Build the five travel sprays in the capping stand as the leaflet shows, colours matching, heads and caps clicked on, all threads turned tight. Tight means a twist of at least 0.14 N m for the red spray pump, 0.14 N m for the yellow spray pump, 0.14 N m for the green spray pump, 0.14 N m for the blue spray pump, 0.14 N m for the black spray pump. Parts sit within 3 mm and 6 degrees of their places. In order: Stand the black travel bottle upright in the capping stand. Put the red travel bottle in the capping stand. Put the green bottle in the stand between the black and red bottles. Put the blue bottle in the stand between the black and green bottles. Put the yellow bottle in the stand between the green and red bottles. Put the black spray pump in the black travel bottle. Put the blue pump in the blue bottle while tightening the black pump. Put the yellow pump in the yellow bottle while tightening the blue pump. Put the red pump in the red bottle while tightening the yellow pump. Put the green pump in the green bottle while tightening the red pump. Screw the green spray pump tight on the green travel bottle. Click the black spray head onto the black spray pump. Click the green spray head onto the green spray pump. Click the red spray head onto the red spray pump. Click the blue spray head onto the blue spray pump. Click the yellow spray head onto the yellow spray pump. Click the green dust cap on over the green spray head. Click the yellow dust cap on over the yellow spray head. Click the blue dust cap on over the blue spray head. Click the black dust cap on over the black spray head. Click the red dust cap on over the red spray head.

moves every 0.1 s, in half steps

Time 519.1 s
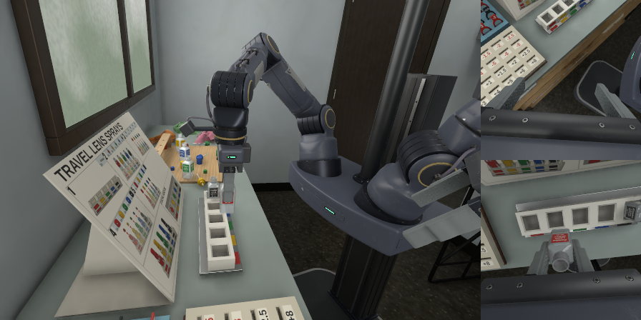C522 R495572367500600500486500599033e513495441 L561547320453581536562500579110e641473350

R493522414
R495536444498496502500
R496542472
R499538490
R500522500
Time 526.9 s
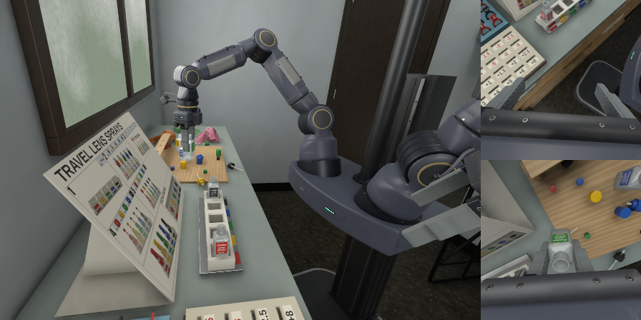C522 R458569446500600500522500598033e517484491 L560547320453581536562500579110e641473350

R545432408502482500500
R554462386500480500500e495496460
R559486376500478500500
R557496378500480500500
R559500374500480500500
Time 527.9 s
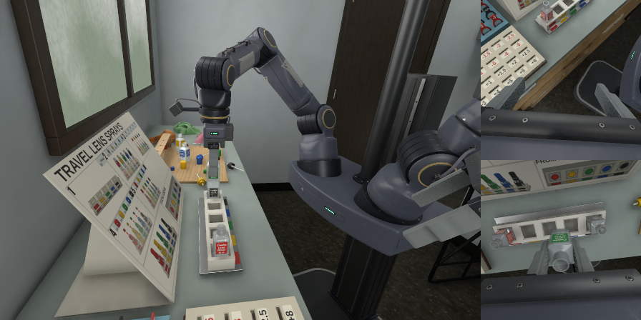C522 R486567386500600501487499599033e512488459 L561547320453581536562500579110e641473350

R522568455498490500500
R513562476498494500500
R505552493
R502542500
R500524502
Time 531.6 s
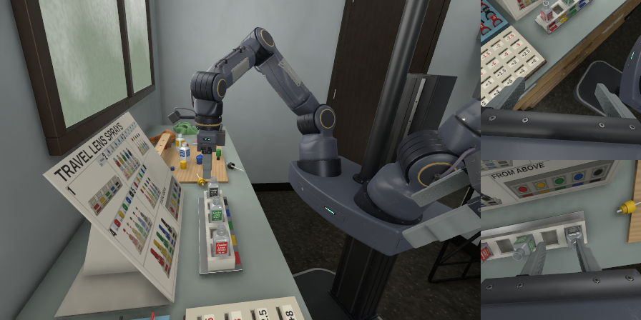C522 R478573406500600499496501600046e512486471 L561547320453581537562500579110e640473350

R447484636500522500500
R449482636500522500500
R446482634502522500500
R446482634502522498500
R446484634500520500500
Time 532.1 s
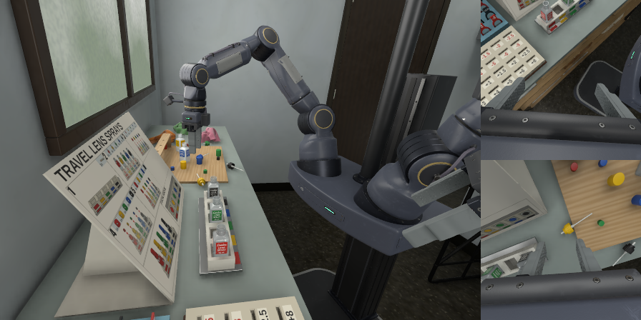C522 R463569440500600500516500599046e518483489 L561547320453581537562500579110e640473350

R447484636500520500500e514504549
R448482632500522500500e507510541
R448482632502522500500e503512536
R450486627502520500500
R454496617500518500500
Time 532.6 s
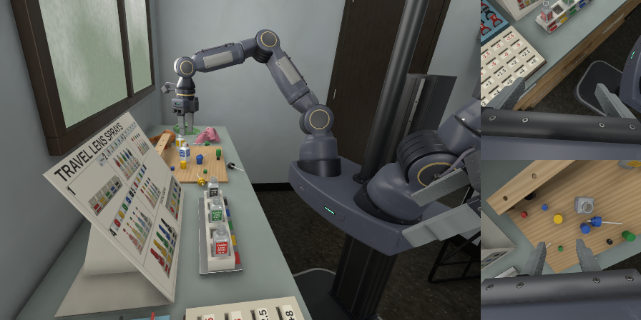C522 R449565474500600500534500594046e520485500 L561546320453581536562500579110e640473350

R467518587500514500500
R479536559502510502500
R488546532502506502500
R496540513
R501524504
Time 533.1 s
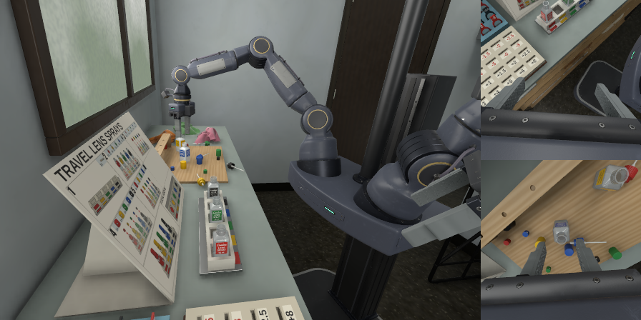C522 R443573488500600500541500591046e517490503 L560547320453581536562500579110e640473350

R502508502500500500500
hold
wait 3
R502498498
hold
hold
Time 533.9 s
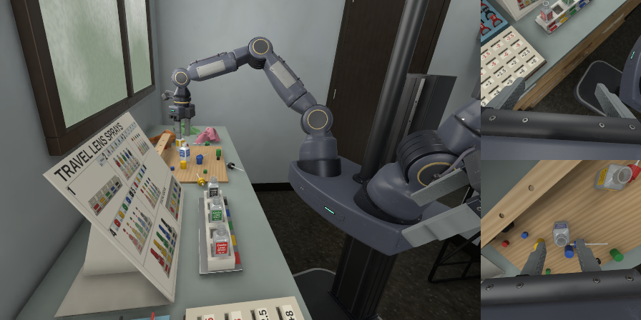C522 R443574488500600500541500591046e516490503 L560547320453581536562500579110e640473350

hold
hold
R502498500
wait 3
R506526499
R510552499
R508568501
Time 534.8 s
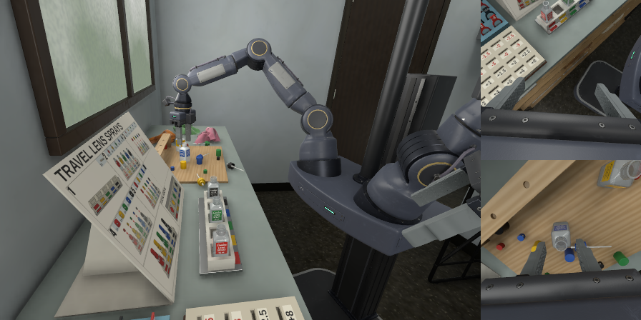C522 R445582488500600500541500591046e515491503 L560547320453581536562500579110e640473350

R504564499
R504554499
R502536502
R502518502e493512507
hold
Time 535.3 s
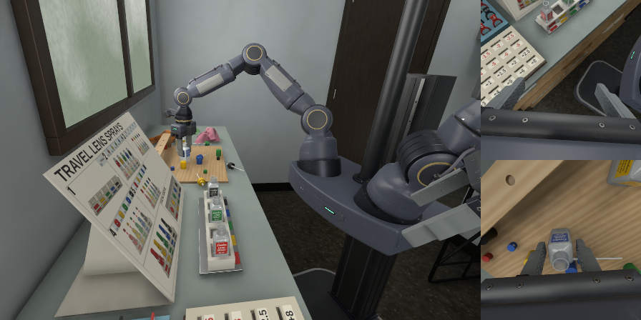C522 R445592488500600500541500591046e512496504 L560547320453581536562500579110e641473350

hold
R502498500500500500478
hold
hold
hold
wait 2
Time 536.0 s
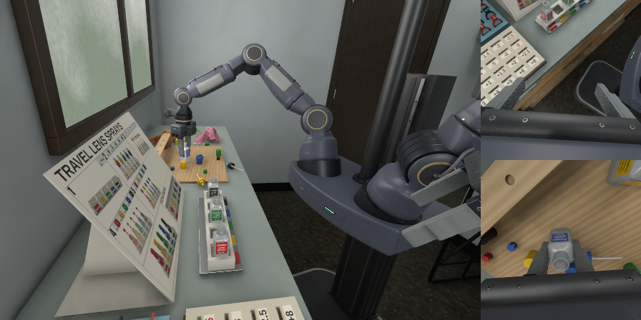C522 R445592488500600500541500591033e512496504 L560547320453581536562500579110e640473350

hold
hold
R502470500
R502440500
R503416496
R507406489500498500500
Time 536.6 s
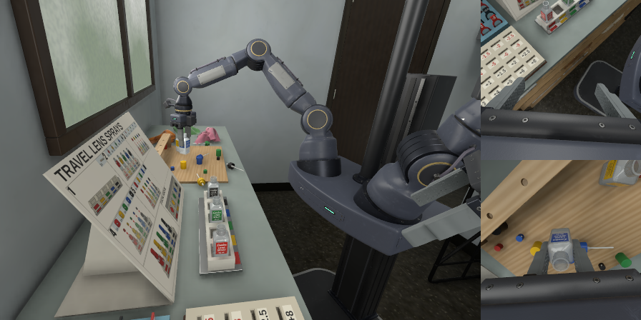C522 R445580487500600500541500591033e515492504 L560547320453581536562500579110e641473350

R516400468500492500500
R527404442500484500500
R541430414500480500500
R551456391500478500500e519474477
R555482380500478500500
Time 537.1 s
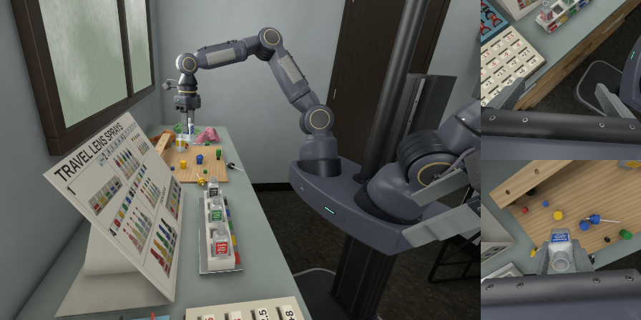C522 R454562467500600500527500596033e523482499 L561547320453581536562500579110e640473350

R557494376500478500500
R557498376500480500500
R557498376500480498500
R557500376500480498500
R557500376500478500500e478506456
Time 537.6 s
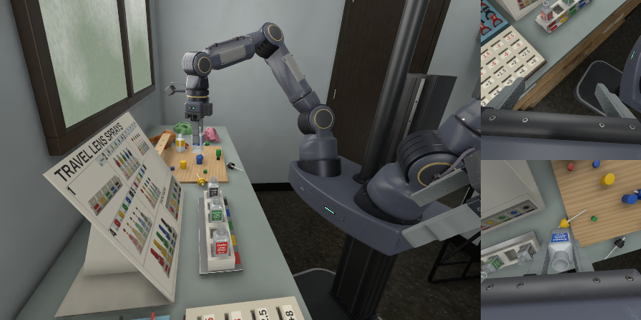C522 R468562435500600501509499600033e522480489 L560547320453581536562500579110e640473350

R555498378498478500500
R555500380498480500500
R555508378498480500500
R554518384498478500500
R544540406498480500500
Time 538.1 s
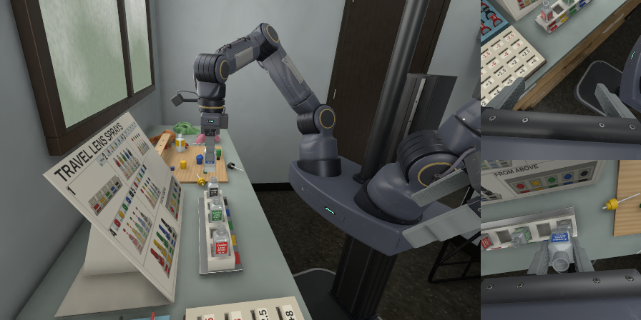C522 R482564404500600500489500599033e516483474 L561547320453581536562500579110e640473350

R533558429500484500500
R519564459500490500500e471532463
R509560479
R505554493498498500500
R502540500
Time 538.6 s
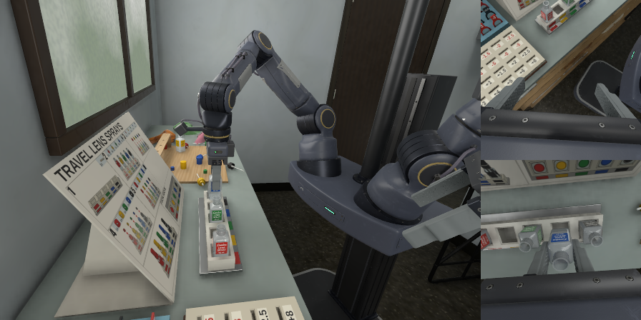C522 R486580395500600500483500599033e510490464 L560547320453581536562500579110e641473350

R502522502
hold
R501500504
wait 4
R501498504
hold
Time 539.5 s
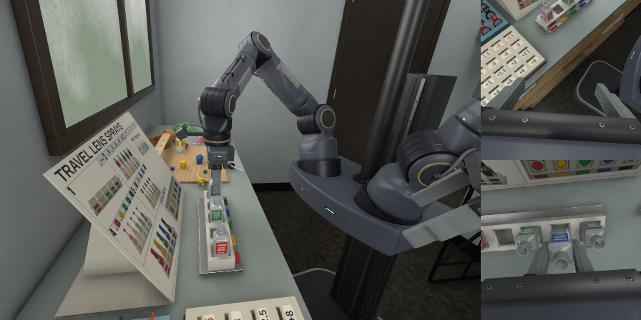C522 R486582396500600500483500599033e509490463 L561547320453581537562500579110e641473350

hold
hold
R500512500
R500524500
R502532500
R502528502
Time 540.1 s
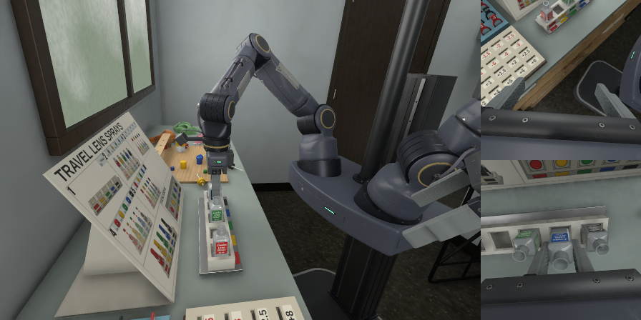C522 R486586396500600500483500599033e508492462 L561547320453581537562500579110e640473350

R502528502
R500528502500500500513
R500518502
R500506502
hold
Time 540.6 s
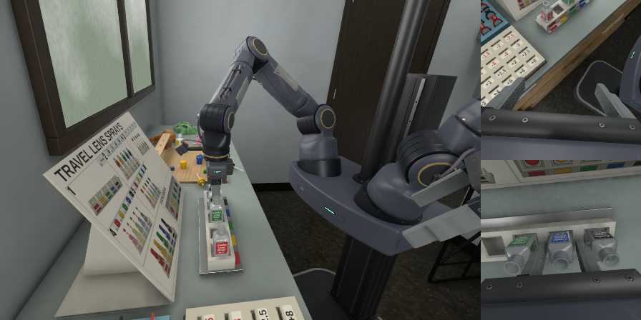C522 R486591395500600500483500599046e506494461 L560547320453581537562500579110e641473350

hold
hold
R502470502
R501442506
R493422523498496500500
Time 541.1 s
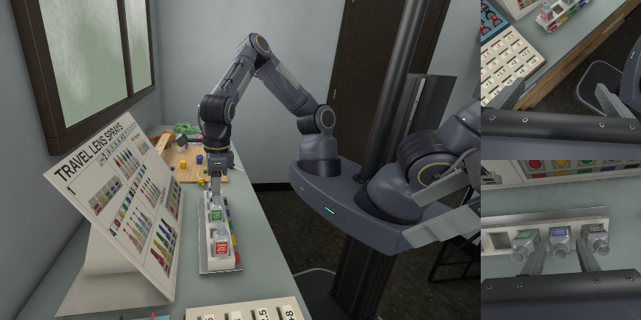C522 R486584396500600500483500598046e508492462 L561547320453581537562500579110e641473350

R482424547500492500500e519474552
R466444583500486500500e515478573
R454468611500482500500e515484583
R448484628500478500500e517488585
R448486630500478500500e520492580
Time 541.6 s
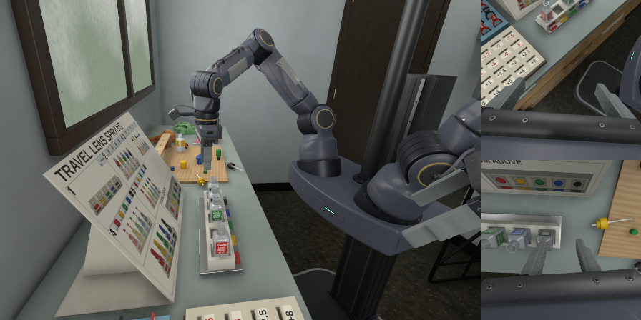C522 R475574420500600499468500595046e513486480 L560547320453581537562500579110e640473350

R448486630502478500500
R448486630502478500500
R448486628500478500500
R447486626500478500500
R448484628502478500500
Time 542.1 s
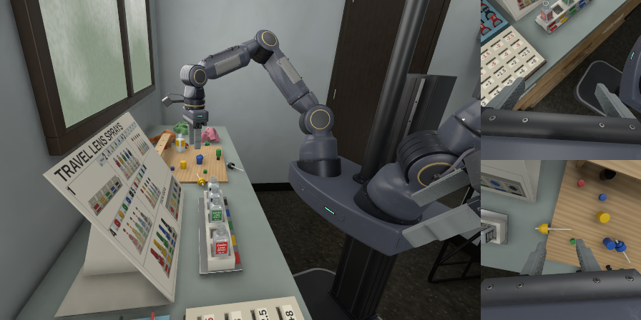C522 R461570453500600499450501587046e519485497 L561547320453581537562500579110e641473350

R449486625502478500500e508512545
R449486625500478500500e504518544
R448486628500478500500e499522540
R449486623500478502500
R447486626500478502500
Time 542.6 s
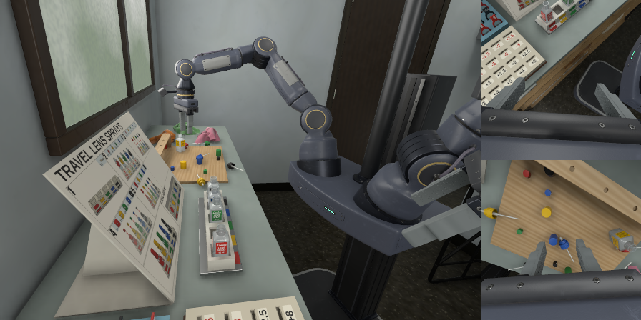C522 R447566486500600499434501575046e520489508 L560547320453581536562500579110e640473350

R449486623502478500500
R449488623502478500500
R452492617500480502500
R459502604500482502500
R469520576502486500500
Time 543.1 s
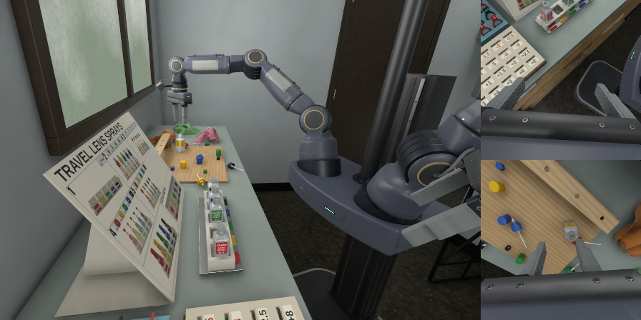C522 R434565515500600499422501562046e513500513 L560546320453581536562500579110e640473350

R482538547502492500500
R491544523
R498538512500498502500
R500522502e499512510
hold
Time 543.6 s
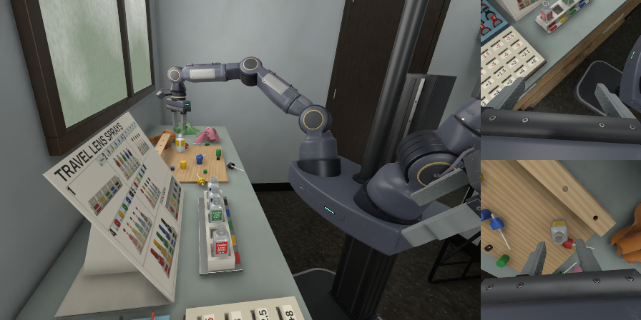C522 R432574520500600499420500560046e510507515 L560546320453581536562500579110e640473350

hold
R502498500
hold
hold
R504498498
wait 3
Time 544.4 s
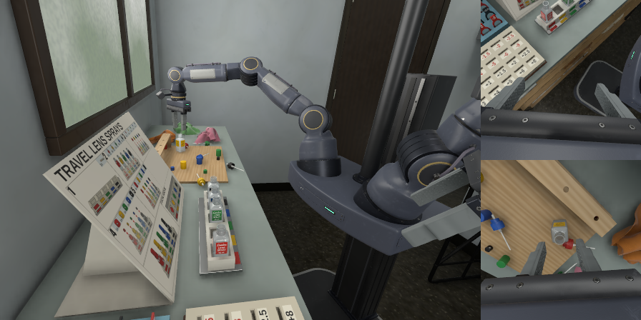C522 R432574519500600500420500560046e510507516 L560547320453581536562500579110e640473350

R504524498
R506552497500502500500
R506570499
R504568499
R504556499
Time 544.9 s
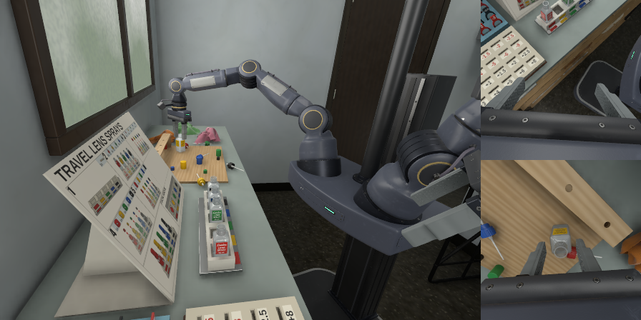C522 R433587519500600500420500561046e509511517 L560546320453581536562500579110e640473350

R502536500
R502518500
R502504500
hold
R502496500500500500478
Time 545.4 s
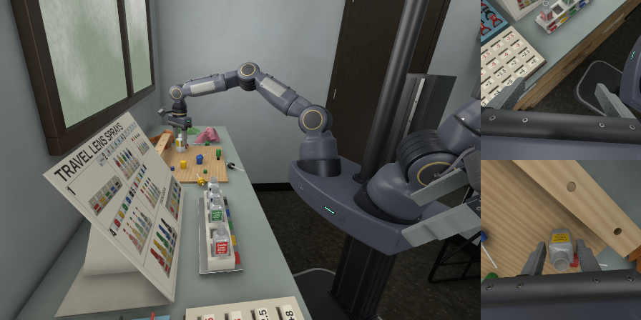C522 R433592519500600500421500561046e509512518 L560546320453581536562500579110e640473350

hold
hold
hold
hold
hold
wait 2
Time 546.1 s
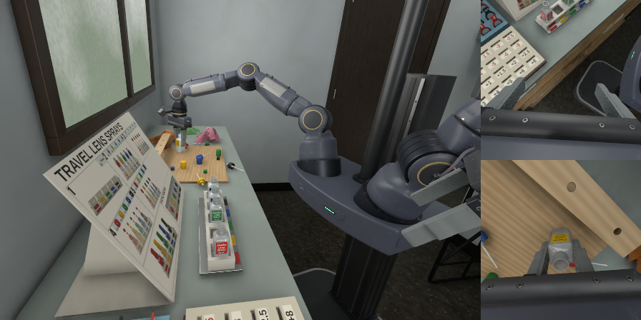C522 R433592519500600500421500561033e508512518 L560546320453581536562500579110e640473350

R502468500
R502436500
R503408496
R507398489502502500500
R514388470500508500500e518454482
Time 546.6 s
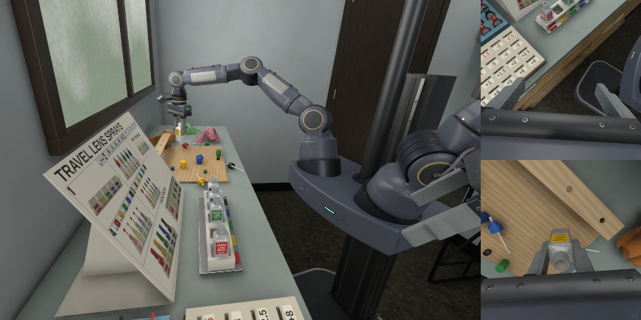C522 R433576518500600500421500561033e511506515 L560546320453581536562500579110e640473350

R521382445500514500500e526446479
R534406415500516500500
R542436390500518500500
R550466371500518500500
R552488368500516498500
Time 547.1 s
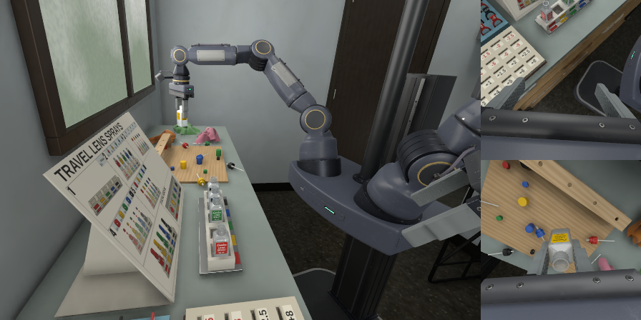C522 R442555495499600501430499572033e519490509 L560547320453581536562500579110e640472350

R551498364498516498500
R552500368498516500500e510476470
R552500366498518500500e504482469
R552498368500518500500e495488464
R552498366500516500500
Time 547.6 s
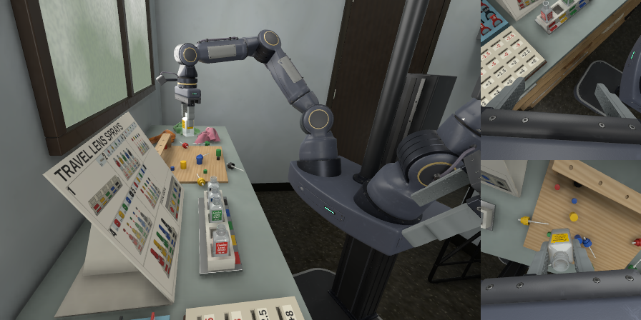C522 R455555460500600500442500582033e521484500 L560547320453581536562500579110e640473350

R552500366500516500500
R553500364498516500500
R552498366498518500500
R553498364498518500500
R552498368498516500500e473512429
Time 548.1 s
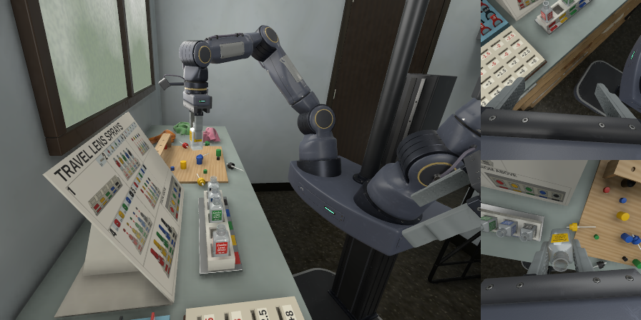C522 R469555425500600501455499590033e517483485 L560547320453581536562500579110e641473350

R550498369498516498500e472516423
R552498366498518498500e476518410
R551500364500518500500e483518401
R552504370500516502500e491522400
R550518373498516500500
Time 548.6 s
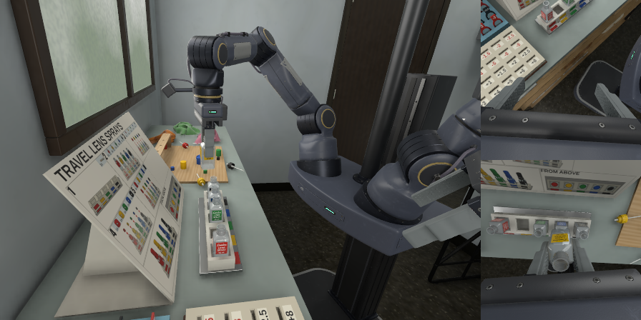C522 R482555390500600501469499595033e512487461 L561547320453581536562500579110e641473350

R547538381498518500500
R537564407498516500500
R526582434498512500500
R514582466498508500500
R508572483498506500500
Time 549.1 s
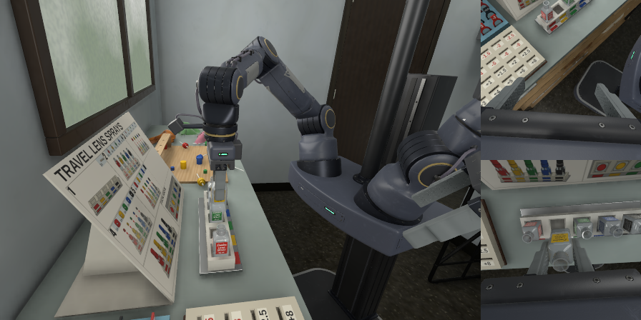C522 R490572368500600501481499598033e511496442 L560547320453581536562500579110e641473350

R503558494e486526488
R502544500e487522494
R502524502500500500500
R502508502
hold
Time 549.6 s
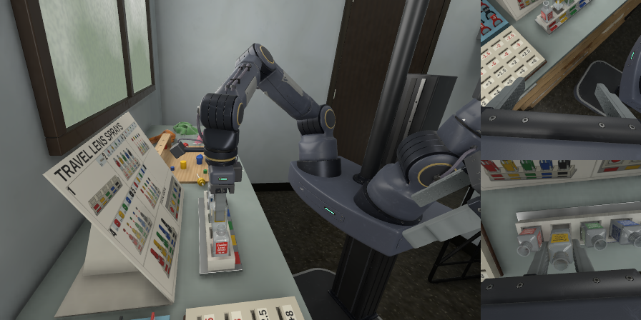C522 R491582367500600500483500599033e509501439 L561547320453581537562500579110e641473350

hold
hold
hold
R501498504
R499498506
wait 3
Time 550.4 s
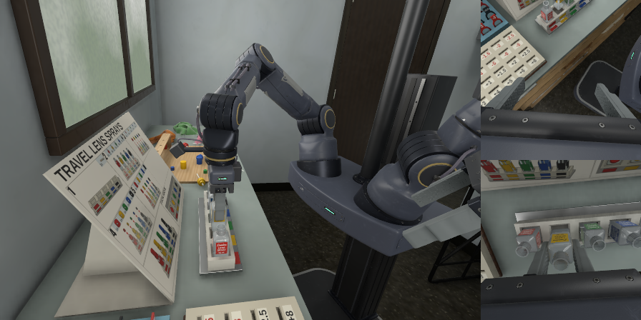C522 R490582367500600500483500599033e509500440 L561547320453581537562500579110e641473350

R502510502
R502522500
R502528500
R500528502
R501528504
